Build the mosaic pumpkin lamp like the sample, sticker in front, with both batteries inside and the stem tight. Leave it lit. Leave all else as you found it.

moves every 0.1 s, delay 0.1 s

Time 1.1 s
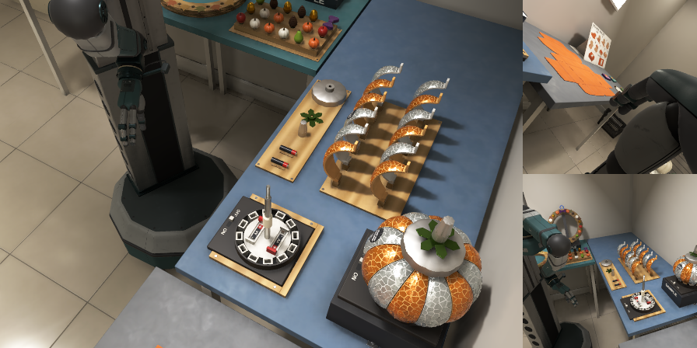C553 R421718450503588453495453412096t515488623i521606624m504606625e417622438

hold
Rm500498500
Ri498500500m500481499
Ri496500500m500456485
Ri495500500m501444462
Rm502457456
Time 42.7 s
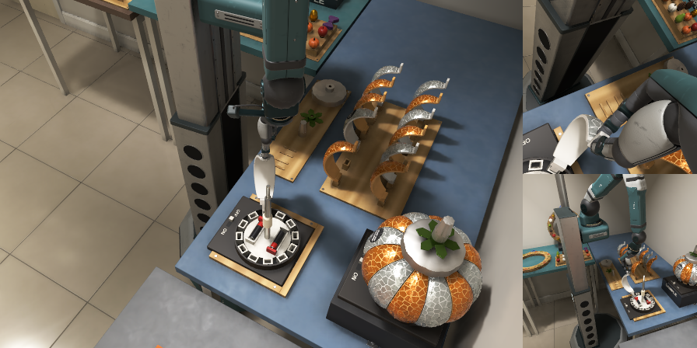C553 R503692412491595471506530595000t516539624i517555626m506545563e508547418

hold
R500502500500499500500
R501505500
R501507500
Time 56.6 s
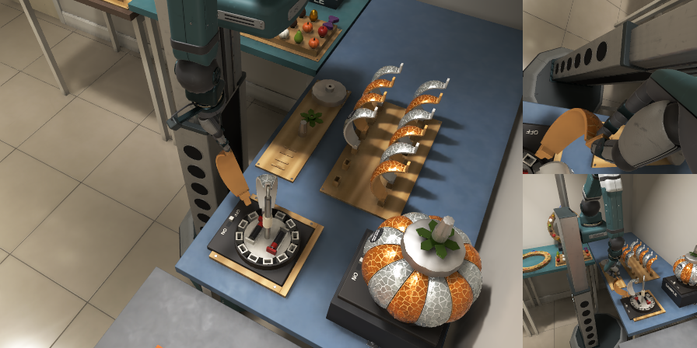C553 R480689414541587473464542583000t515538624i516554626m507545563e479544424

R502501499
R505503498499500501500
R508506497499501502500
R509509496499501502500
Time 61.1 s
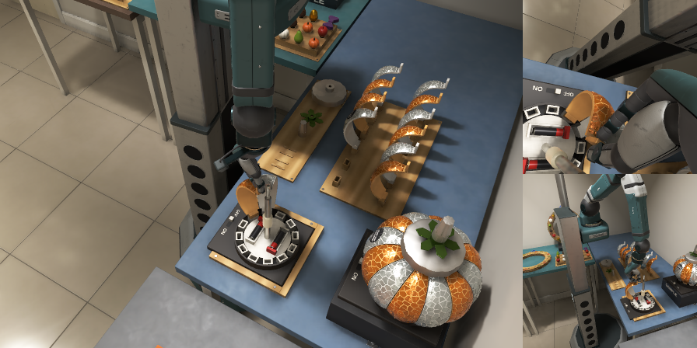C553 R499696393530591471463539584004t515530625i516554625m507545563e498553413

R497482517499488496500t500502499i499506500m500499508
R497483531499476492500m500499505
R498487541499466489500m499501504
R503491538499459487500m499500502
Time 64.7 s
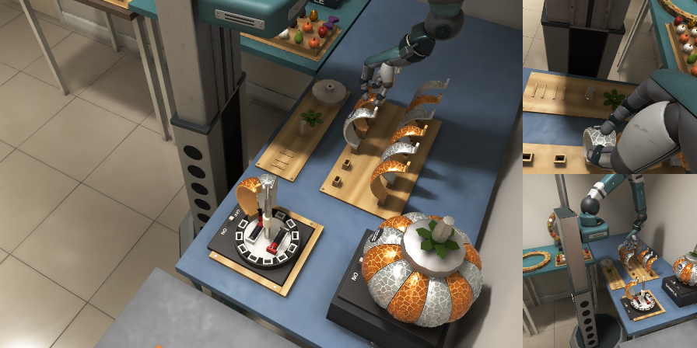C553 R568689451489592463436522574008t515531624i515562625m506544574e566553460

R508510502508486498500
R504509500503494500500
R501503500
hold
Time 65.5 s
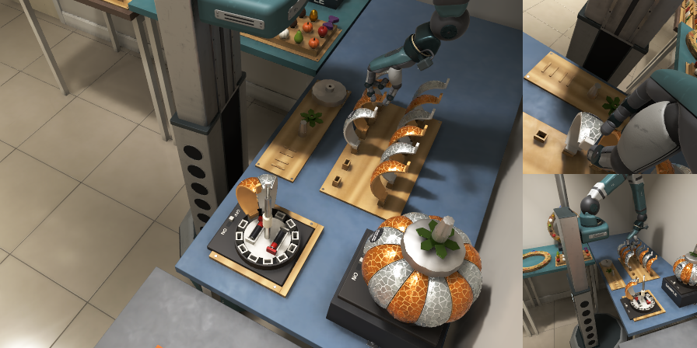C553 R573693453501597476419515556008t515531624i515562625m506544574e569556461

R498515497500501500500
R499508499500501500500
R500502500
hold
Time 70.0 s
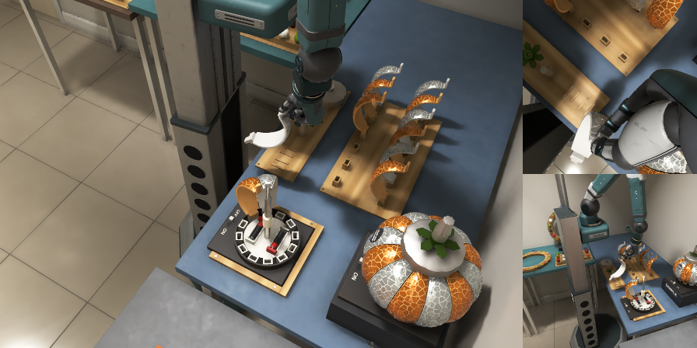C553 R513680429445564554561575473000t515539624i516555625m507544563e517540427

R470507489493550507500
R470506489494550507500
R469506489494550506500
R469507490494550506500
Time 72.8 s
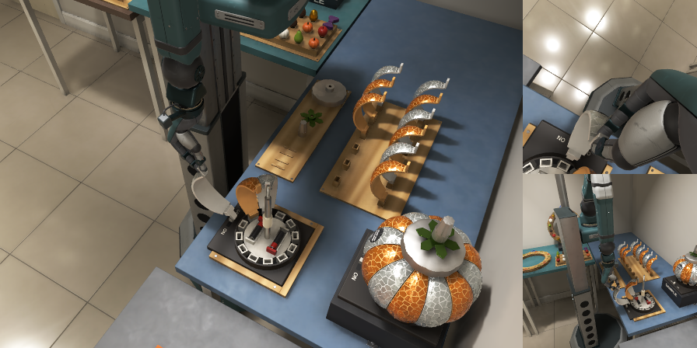C553 R468694403544579457437561548000t515539624i516555625m507544563e471548424

R505502497
hold
hold
R500503501
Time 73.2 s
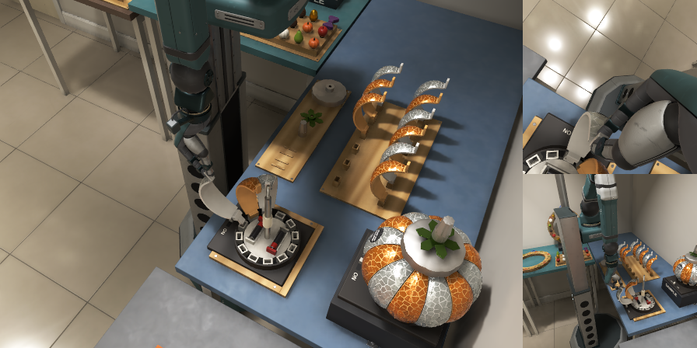C553 R471695401544579456437561547000t515539624i516555625m507544563e473549422

R500506501
R500506500
R500505500
R500504500
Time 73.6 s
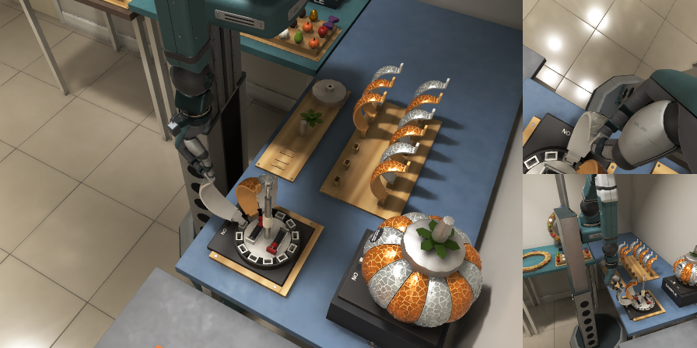C553 R471697401544579456437561547000t515539624i516555625m507544563e473551421

hold
hold
hold
R503499498
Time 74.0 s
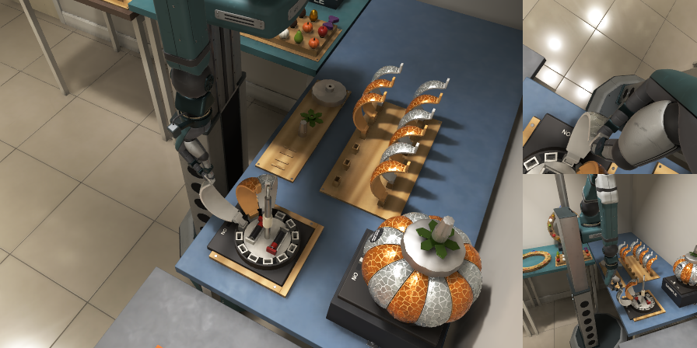C553 R471698401544579456437561547000t515539624i516555625m507544563e472552420

R507499496
R512497495
R515495493500500500500
R517496492
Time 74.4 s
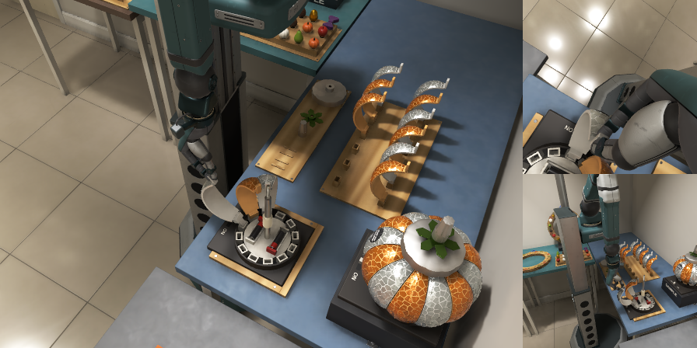C553 R474697400544578456437562547000t515538624i516554625m507544563e475551420

R518496492
R518497492500500499500
R518498492
R519499492
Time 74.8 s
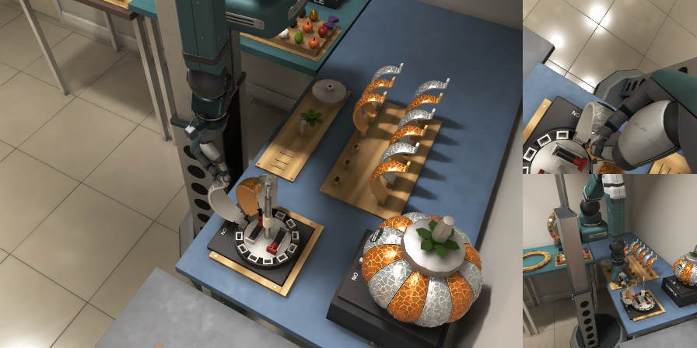C553 R481695396545578456437562547000t515537624i517553625m507544563e481549419

R518500492
R516501492
R514502493t503512496i501493498m500501500
R512503495500499500500
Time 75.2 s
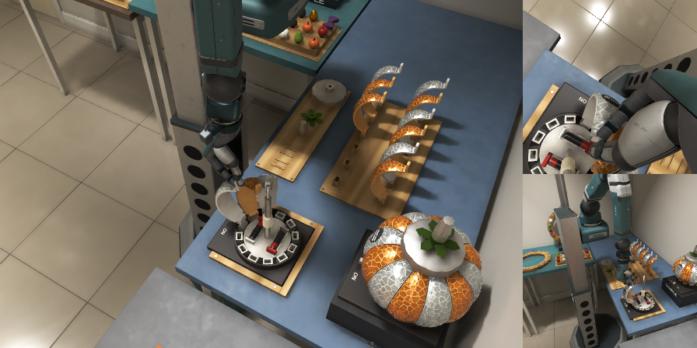C553 R488694393545578456438563547000t515535625i517553624m507544563e487549418

R511504496
R510505496500500500500
R509506496i501495499
R509508496
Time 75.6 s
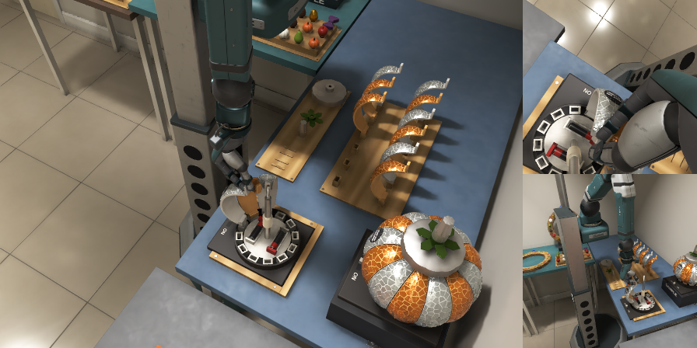C553 R492696391546578456438563546000t515533625i517552625m507545563e491550416

R508508497500500500500
R505505499
hold
hold
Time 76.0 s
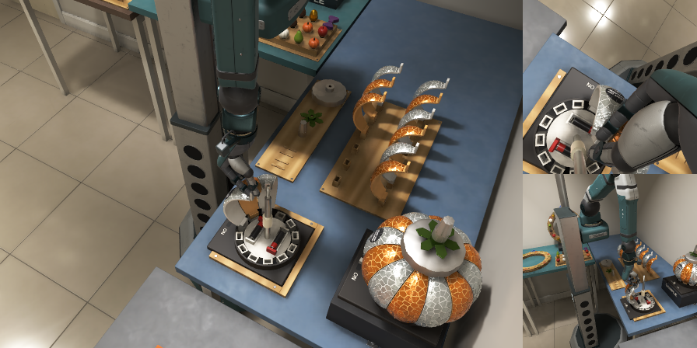C553 R495698390546577456438563547001t515533625i517553625m507545563e492552414

hold
R501500499t502512497i500496498
R501499499t501504499i500499499
R501498500t500499500i500501500
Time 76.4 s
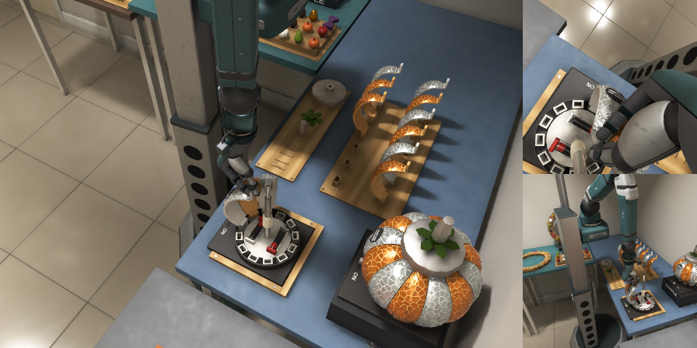C553 R495698390546577456438563547002t515533625i517553625m507545563e492552414

R501496500t500496500i500503500
R501494500t500495500i500504500
R501492501i499508500m500498503
R499487506501502500500t501500499i499507500m500499503
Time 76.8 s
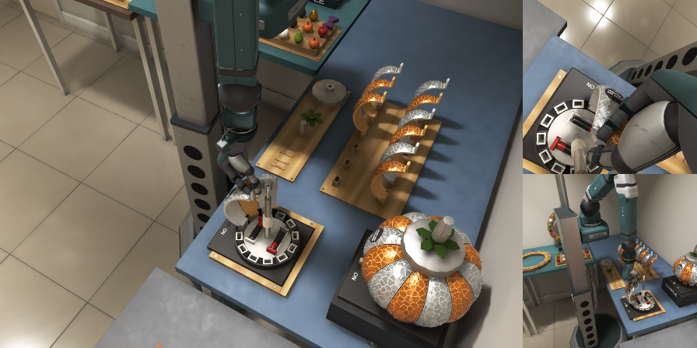C553 R495696390546577456438563547007t514529625i517557625m507545563e493551415

R500482512502505499500t501503499i499504500m500499508
R514485517505504499500
R530491518508502499500m500500504
R543497513510498500500m500500502
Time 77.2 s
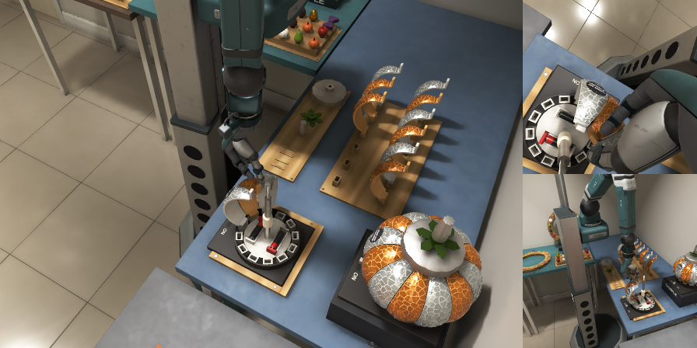C553 R499690396544579458441561553008t515530624i516562625m507543571e495544420

R550499507510495501500m500500502
R552500505510493502500
R552500505509493503500m499500502
R552500506509493504500m499500502
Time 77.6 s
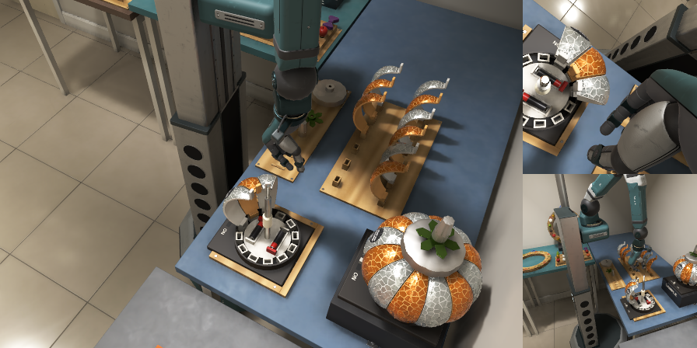C553 R521690400545585474436551557007t515531624i516562625m507543573e511544421

R551500505509493505500
R551501504508493506500
R552501504507494507500
R552500505507495508500
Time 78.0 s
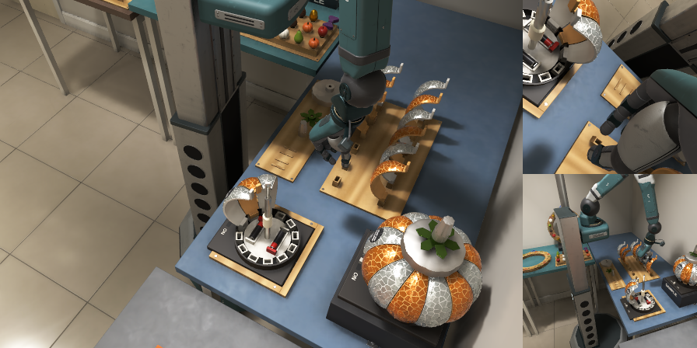C553 R545690403539592489426538556007t515531624i516562625m506543574e530547424

R551499504506496509500
R551497504505498509500
R551496504504499510500
R547496504503499510500
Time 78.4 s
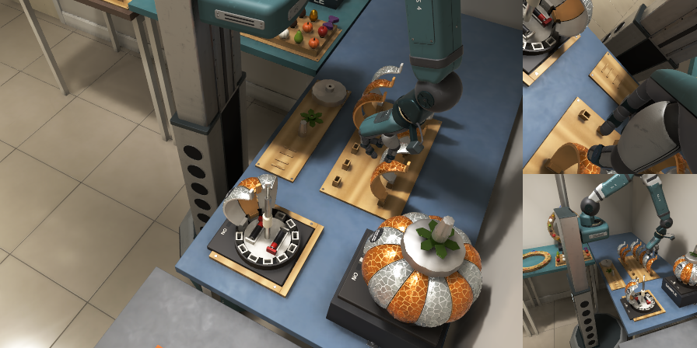C553 R568689406525597498419521555007t515531624i516562625m506543574e547555428

R540497503502500508500
R524505501501500505500
R510512499500500502500
R502509498
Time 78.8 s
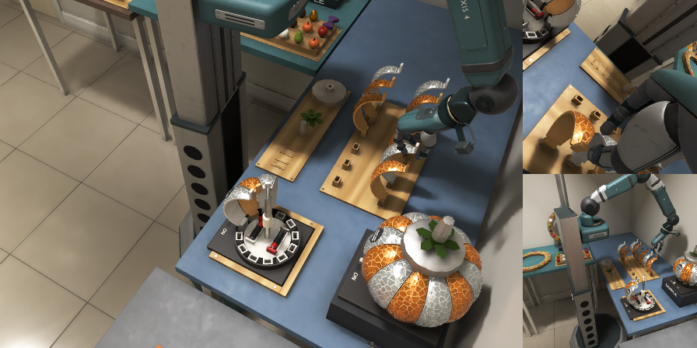C553 R582690408513599501417510555007t515531624i516562625m506543574e558565432

R500503499
R499501500500500500500
hold
R500501499
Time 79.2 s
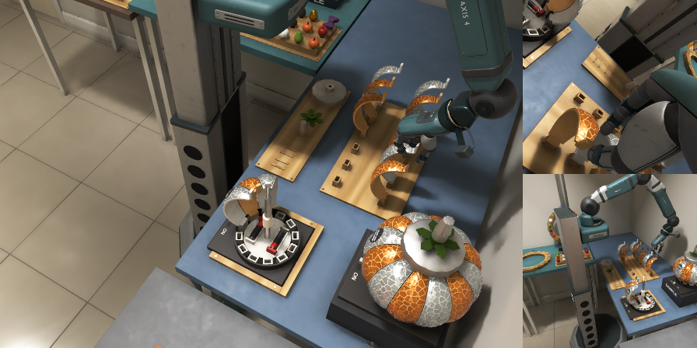C553 R583692408513599501417510555007t515531624i516562625m506543574e560567431

R500507500
R500515501
R501517501
R501515500
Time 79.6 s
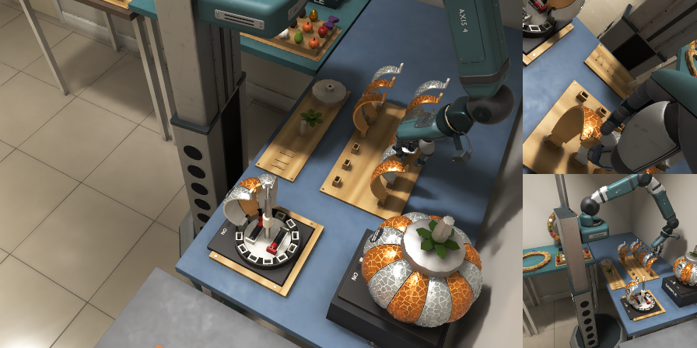C553 R583696408513599501417510555007t515531624i516562625m506543574e560570430

R501508500
hold
R500500500
Rt500505500i500496500
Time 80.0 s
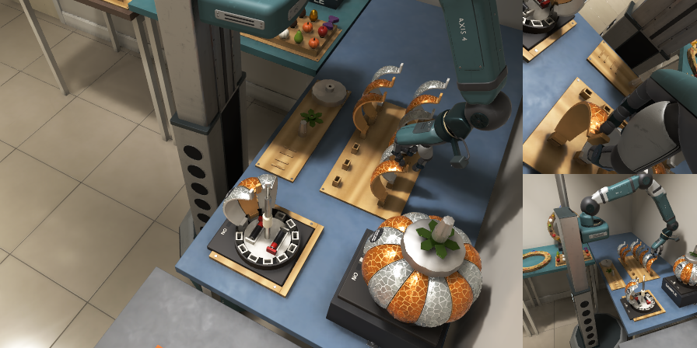C553 R583699408513599501417510555007t515531624i516562625m506543574e562573430

hold
Ri500496500
Rt500504500i501495500
Rt500504500
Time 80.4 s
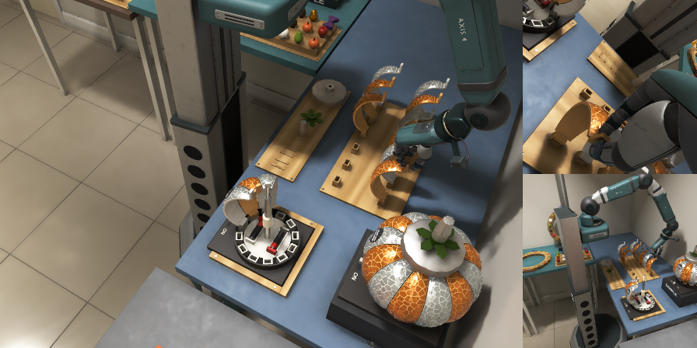C553 R583699408513599501417511555000t515536624i516558625m506543574e562573430

Rt500504500i501495500
Rt500501500i500499500
Rt500504498i500495498m500500499
Rt501508497i501492497m501500497
Rt501510496i502490496
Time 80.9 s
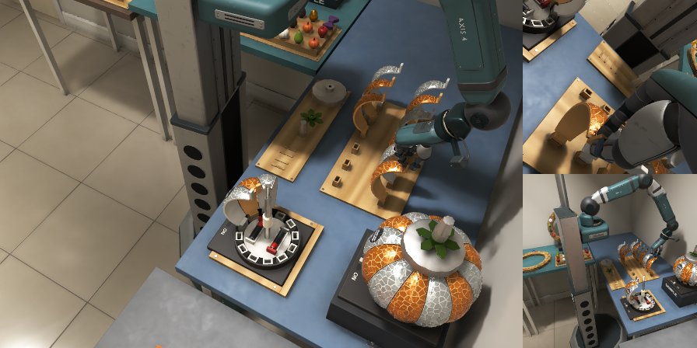C553 R583699408513599501417511555000t515537624i516555625m506543574e561573430

Rm500500497
Rt501510497m500500497
Rm500500497
Rm500500497
hold
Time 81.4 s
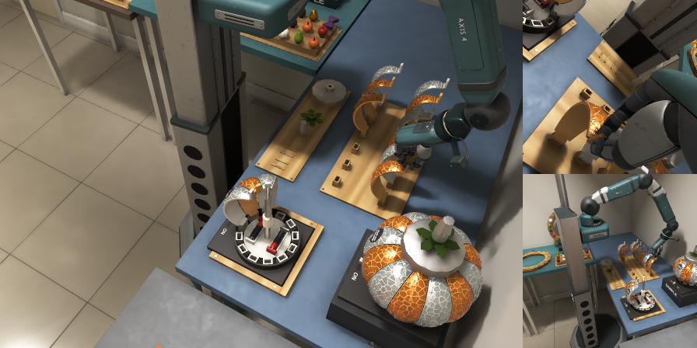C553 R583699408513599501417510555000t516538624i517555625m506543569e562573430

R500499500m500500497
R500493500500499500500
R501488501
R497488503500500500500m500500497
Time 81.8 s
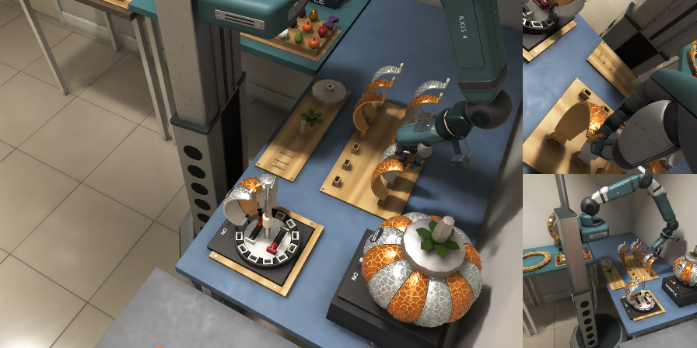C553 R583697408513599501417511555000t516538624i517555625m506544566e561572430

R492490505
R490491505
R490490504t501509497m500501499
R486486500501501499500
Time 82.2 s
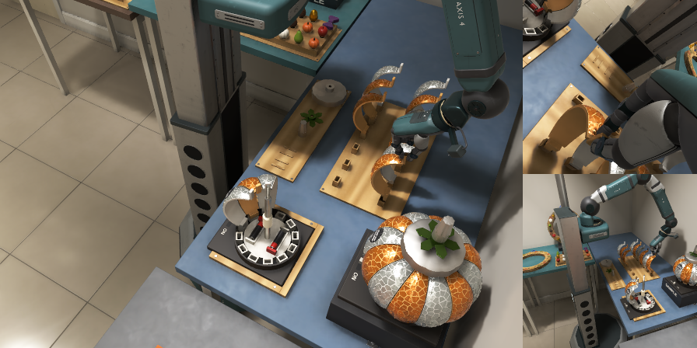C553 R580693410514599501417511555000t516539624i517555625m506544563e559567431

R479481494502501498500
R469480484504501496500
R461481476505501495500
R455483471505501493500
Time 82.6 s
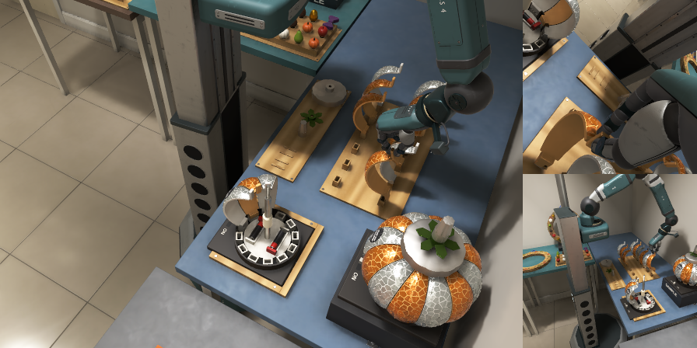C553 R569685405518598505418513557000t515539624i517555625m506545563e551559429

R452485470504501492500
R452487470502501491500
R453489470499501490500
R454493471495500489500
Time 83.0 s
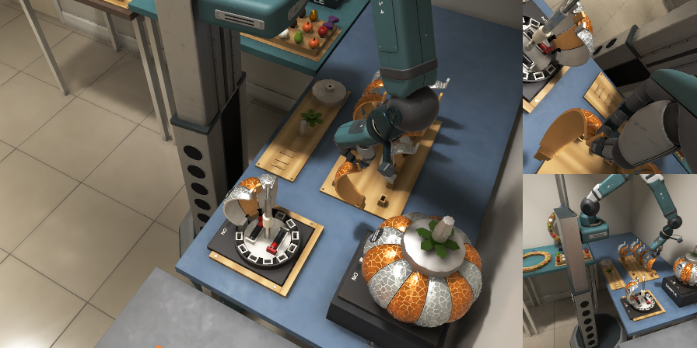C553 R547678392532594509422521559000t515539624i517555625m506545563e533552422

R453496471492499489500
R453499471488498489500
R454503472484497490500
R454506473481496492500
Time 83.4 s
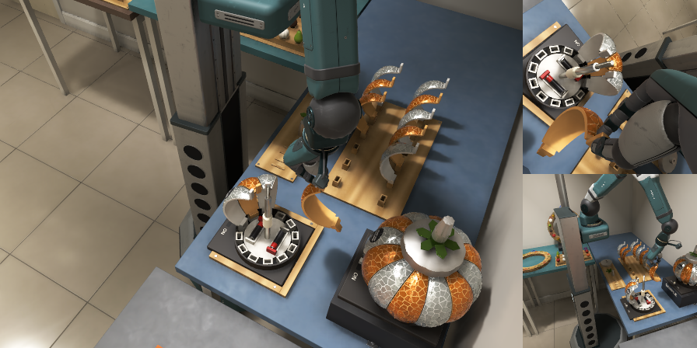C553 R526677378548588497426543553000t515539624i517555625m506545563e515547419

R453508474479495494500
R451510479480493497500
R448511485482492500500
R446510495487491502500
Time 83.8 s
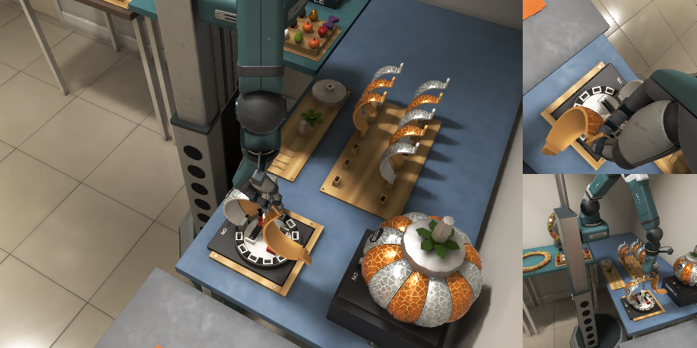C553 R504681368556580478426560531000t515539624i517555625m506545563e501545419

R445510504492490503500
R446510514497490503500
R448509523501491502500
R449508529505492501500
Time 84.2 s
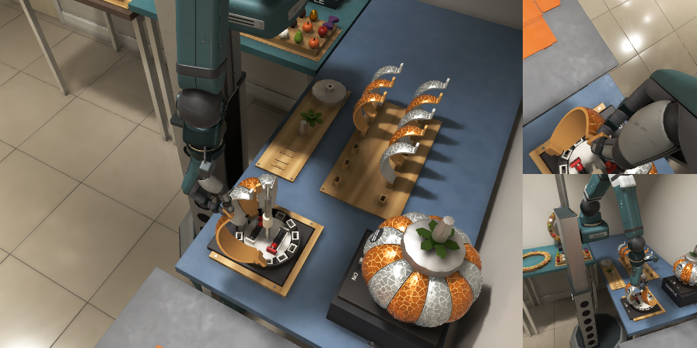C553 R480685371557580479421560514000t515539624i517555625m506545563e486547420

R452508532507493499500
R459509530506493498500
R468510525505494498500
R482512518504495498500t502508497i501489496
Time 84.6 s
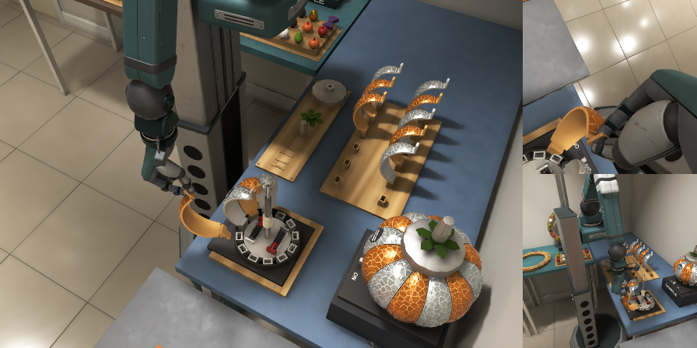C553 R461689385560580492421560510000t515539624i517555625m506545563e472549423

R493511510502496499500
R500508504
R503504500
hold
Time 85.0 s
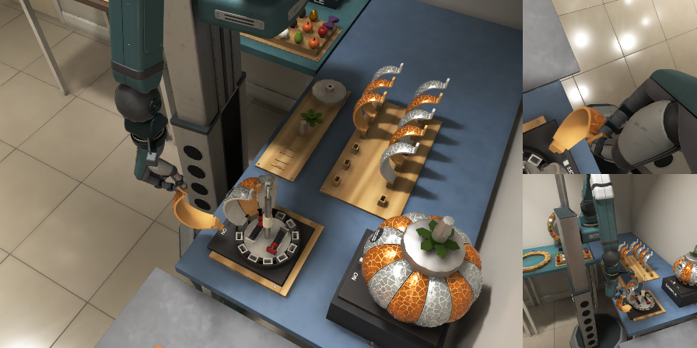C553 R458693389561579497421561508000t516538624i516555625m506545563e466552423

hold
hold
R504501499500498500500
R509502497500497500500
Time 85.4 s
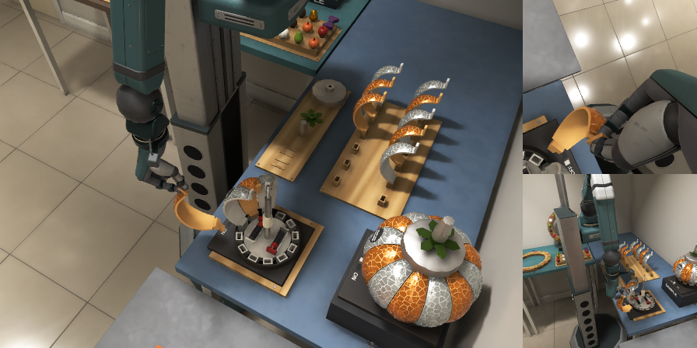C553 R458693389561579497421561508000t516538624i516555625m506545563e467553422

R514504495500496500500
R517506493500495500500
R514506494500496500500
R509505496500497500500
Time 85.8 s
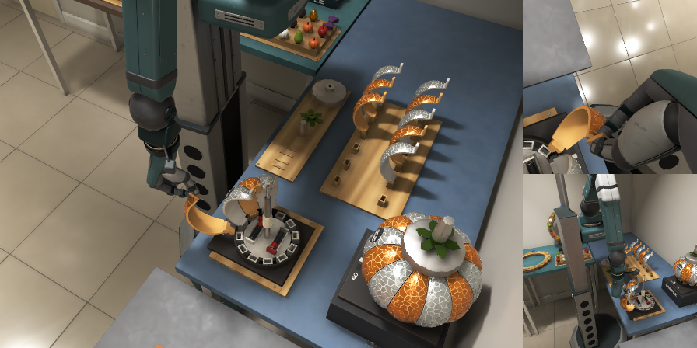C553 R465695387561579501421561503000t516538624i516555625m506545563e470554419

R504502499
R502500500
hold
R500500500
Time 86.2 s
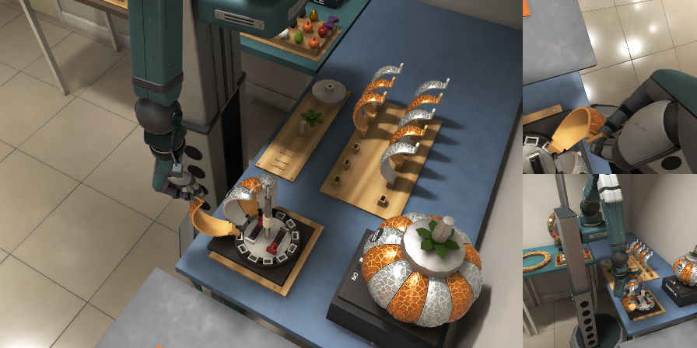C553 R466696386561579503421561501000t516538624i516555625m506545563e471555418

hold
R500502499
R501505498
R501506499
